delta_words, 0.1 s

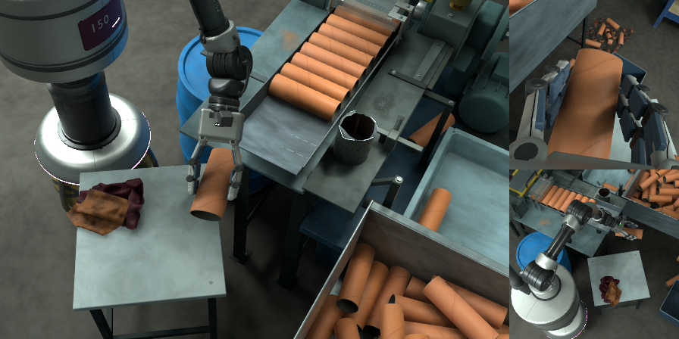R -42 1015 659, -11 61 -79, -99 4 16, 68. Camera 1870, 3 82 57, 100 -4 0

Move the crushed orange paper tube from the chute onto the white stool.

R left 32 down 43 near 4 tipaway 1 ccw 5 tipleft 1 close 9
